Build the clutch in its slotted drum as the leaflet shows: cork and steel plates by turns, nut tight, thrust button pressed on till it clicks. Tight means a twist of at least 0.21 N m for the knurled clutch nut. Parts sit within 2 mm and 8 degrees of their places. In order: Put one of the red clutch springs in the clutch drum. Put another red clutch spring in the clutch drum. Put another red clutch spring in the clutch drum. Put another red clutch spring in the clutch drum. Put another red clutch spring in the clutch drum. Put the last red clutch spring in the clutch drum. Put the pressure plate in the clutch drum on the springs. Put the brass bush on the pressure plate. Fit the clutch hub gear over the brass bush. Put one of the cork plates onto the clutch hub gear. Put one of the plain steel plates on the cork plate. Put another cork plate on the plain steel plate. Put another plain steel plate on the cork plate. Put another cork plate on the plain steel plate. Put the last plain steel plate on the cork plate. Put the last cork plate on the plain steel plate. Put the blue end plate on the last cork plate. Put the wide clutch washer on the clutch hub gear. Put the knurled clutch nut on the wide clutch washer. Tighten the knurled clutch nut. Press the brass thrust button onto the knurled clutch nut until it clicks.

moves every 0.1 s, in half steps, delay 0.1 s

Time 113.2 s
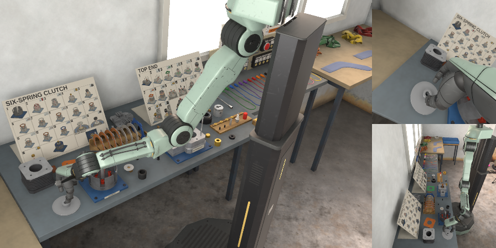C535 R404777518487599494440497580026t520525649i520588650m508552589r487548580e507711542

R500534500t500501500i500499500r500500501
R502530502t500506499i501494499m500500499r500500499
R502526502t500499500i500500501m500500501r500500499
R500514500t500502500i500499500
Rt499496501i499502501r500500501
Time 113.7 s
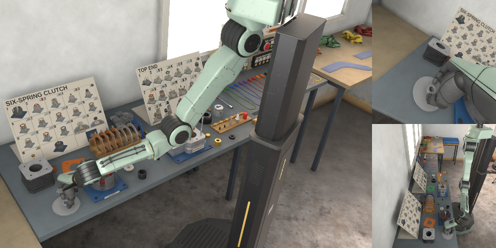C535 R404786518487599494440497580020t520530648i520585650m508552589r487548579e505709541

Rt500497501
Rt500500501i500499500
Rt500504500i500495500
Rt500506500i501494500
Rt500506500
Rt500505500i501494500
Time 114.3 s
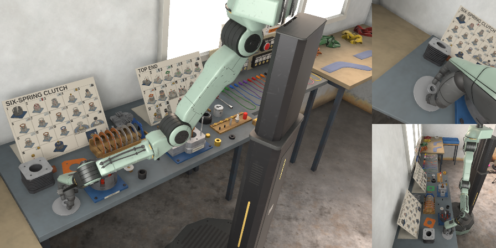C535 R404786517487599494440497580016t519531649i520582650m508552590r487548580e505709541

Rt500500499i500494500
Rt500503499i500497499
Rt501510497i501491497m500500497r500500498
Rt502518496i502486496m500500496r500500496
Rt502520495i502484495
Rm500500496r500500496
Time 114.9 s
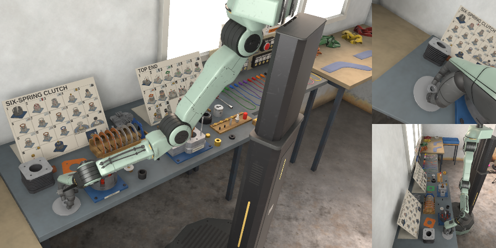C535 R404786517487599494440497580013t520534648i521579650m508552587r487549577e505709541

Ri502483495m500500496r500500497
Rr500500497
Rm500500496r500501497
hold
R500496500t501518495m500500496r500501497
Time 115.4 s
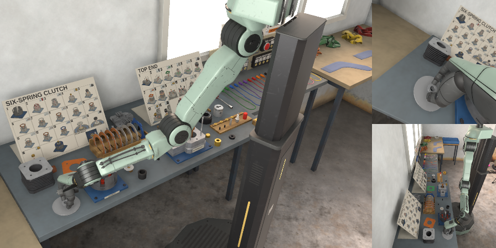C535 R404786517487599494440497580012t520534649i520579650m508552581r487549572e505709541

R500478500
R500456500m500500497r500501497
R502434502
R506418505m500501498r500501498
R518420519
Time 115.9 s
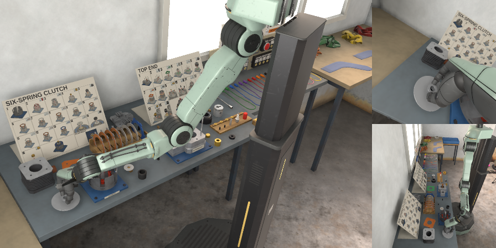C535 R404777518487599494440497580012t519534648i520579650m508552577r487550569e507711542

R531432532
R542440543
R550444550500498500500
R557444556
R559442557
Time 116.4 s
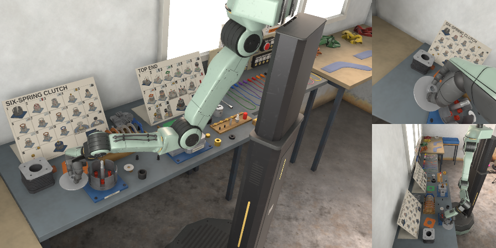C535 R415756528487599493439497579013t519534648i520579650m508553576r487551568e520720551

R559442559502498498500
R557442560
R555450556
R550462550500498500500
R537496539
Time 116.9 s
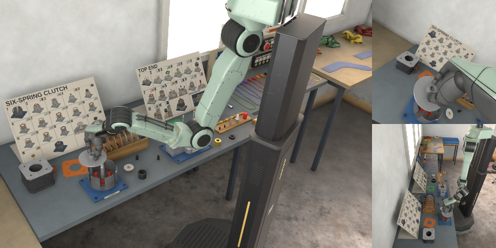C535 R429742542487599493438497579013t519534648i520579650m508553576r487551568e529724558

R520538520
R507556507
R500550502
R500530500
R502512500
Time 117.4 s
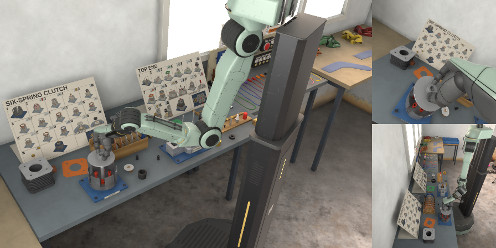C535 R435751548487599493438497578013t519534648i520579650m508553576r487551568e538727563

hold
hold
R500500500
R500510500
R502520502
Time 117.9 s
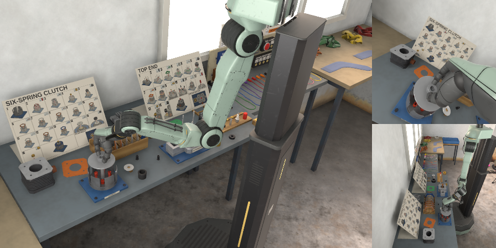C535 R435753548487599493438497578013t519534648i520579650m508553576r487551568e539727563

R502532502
R500540500
R500544500
R500546500
R500544500500500500500
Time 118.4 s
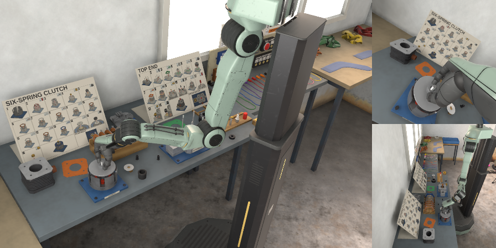C535 R435764548487599493438497578013t519534648i520579650m508553576r487551568e542728564

R500538500
R500528500
R502518500
R502508502
hold
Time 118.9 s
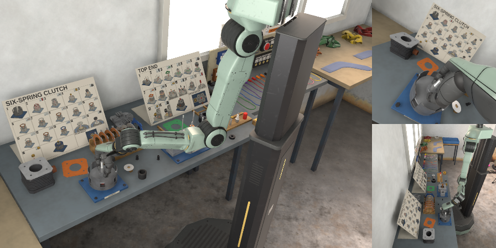C535 R435771548487599493438497578013t519534648i520579650m508553576r487551568e543728565

hold
hold
R500500500t501509498i501492498
Rt499500500i500499500
Rt500499500i500501500
hold
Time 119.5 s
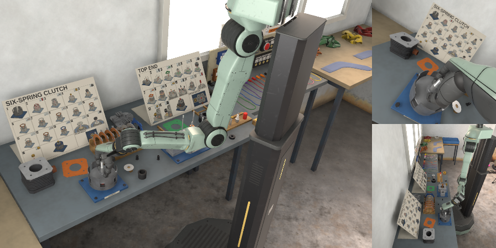C535 R435771548487599493438497578015t519532649i520580650m508553576r487551568e543728565

Rt500499500i500501500
hold
Rt500496500i499504500
Rt500496500
Ri499502500
Rt500499500i500500499
R500488500i500499500
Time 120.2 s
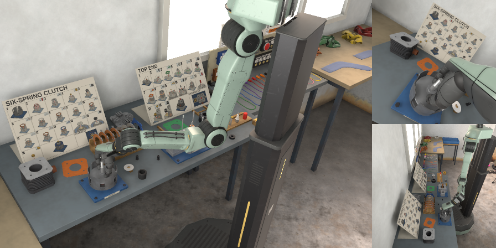C535 R435771548487599493438497578021t519528649i520584650m508553576r487551568e543728565

R500466500
R500446500m500499505r500498505
R500436500i500501500m500498508r500499506
R500432500t501497500i500503500m500498509r500499506
R498428500t501495500i500505500m500498505r500499507
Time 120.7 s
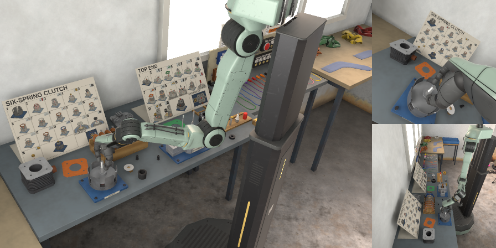C535 R435756548487599493438497578021t519528649i520585650m508551583r487550573e540727564

R507436513m500500503r500499506
R519450537500500498500t500498500m500500503
R533470564500500496500m500502504
R543490583498500496500m500501502r500500501
R549504590498502496500m500501502
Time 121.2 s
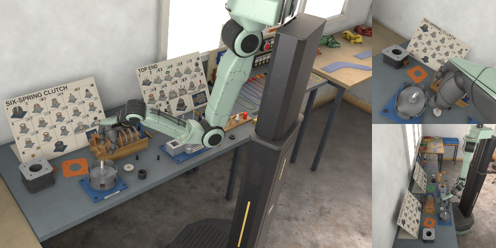C535 R440745558488599492437499578027t520524649i520589650m508552588r487549579e541728565

R550506592500502496500
R550504592500500496500
R550504592500500496500
R550504592500502496500
R550504592500502496500
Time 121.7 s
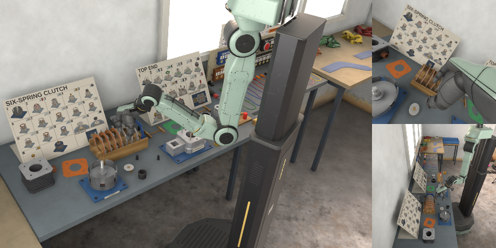C535 R455746584492599490438503578027t520524649i520589650m508552589r487548580e556729571

R548504592
R547504590500502496500
R547504586
R547506584500500496500
R547506582
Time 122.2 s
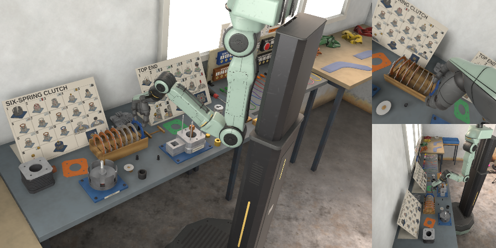C535 R470748611495599487438507578027t520524649i520589650m508552589r487548580e565729568

R551504582502502498500
R554506578502502498500
R558508576
R562508571
R566508569502502500500
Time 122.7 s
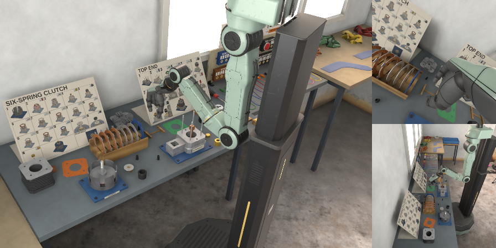C535 R484749631496599487439507579027t520524649i520589650m508552589r487548580e565729566

R569510565
R571512560502502502500
R573512560
R579512556502500502500
R582510549504500502500
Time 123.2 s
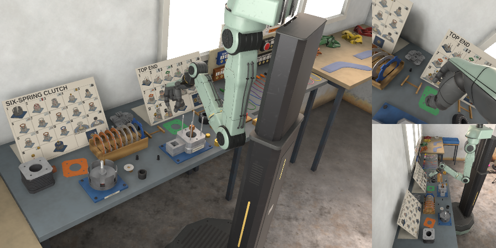C535 R504752649493599488439506579027t520524649i520589650m508552589r487548580e562729563

R588510541
R593510533504502500500
R594510522504502500500
R593510506504500500500
R592512493504500500500
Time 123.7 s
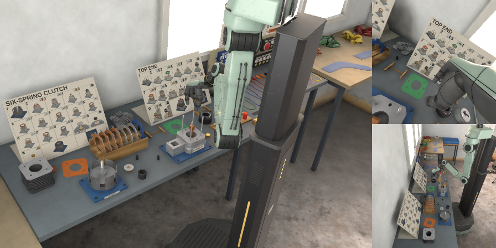C535 R532755658490599492439501579027t520524649i520589650m508552589r487548580e558729561

R586516475
R577518456502502498500
R565520435
R556522421500500496500
R548522420
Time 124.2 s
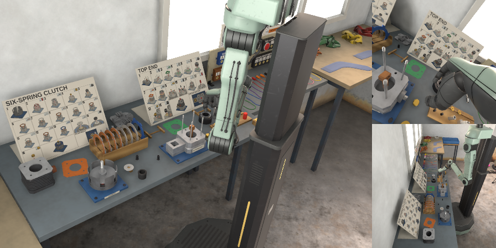C535 R551759647490599495440498580027t520524649i520589650m508552589r487548580e552727552

R542522424
R535534437
R526550452
R514554471
R503548488
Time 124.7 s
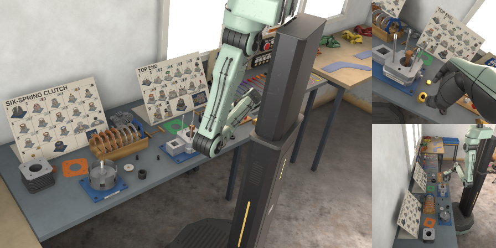C535 R560769630491599495440498580027t520524649i520589650m508552589r487548580e537723544

R500530498
R500512500
hold
hold
R500514500t500501500i500499500
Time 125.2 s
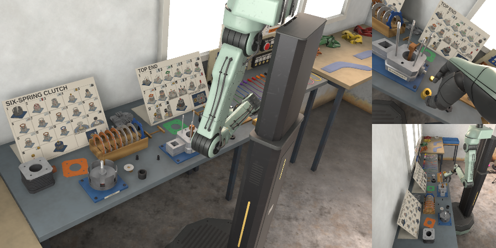C535 R561774629491599494440500580027t520524649i520589650m508552589r487548580e536723543

R500528500
R500534500t500505499i500495499m500500499r500500499
R500532500t500501500i500498500m500501500r500499500
R500530500t500502500i500498500r500499500
R500526498t500505499i500495499m500500499r500500499
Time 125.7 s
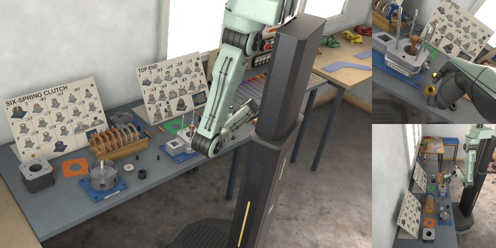C535 R561783629491599494440500580024t520526649i520586650m508552589r487548580e536723543

R500514500t500501500i500499500m500500501r500501500
Rt500499500
Rr500500501
Rt500500501i500499500
Rt500504500i500496500
Rt500505500
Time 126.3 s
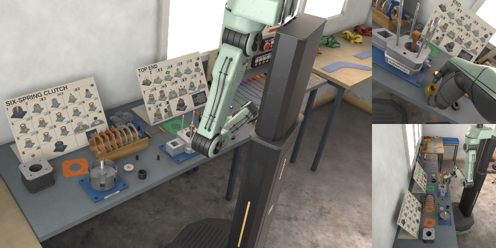C535 R561785629491599494440500580022t520527649i520585650m508552590r487548580e536723543

Rt500506500i500496500
Ri500495500
Rt500499500
Rt500501500i500499500
Rt500506499i501495499m500500498r500500499
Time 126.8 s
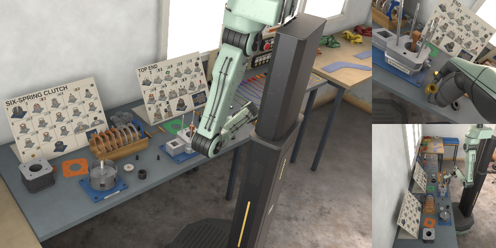C535 R561785629491599494440500580016t520531649i520580650m508552590r487548580e536723543

Rt501512497i502491497m500499496r500500496
Rt501514497i502488497
Rm500500496r500500496
Rt501513497i501488497m500500496r500500497
Rm500500496r500500497
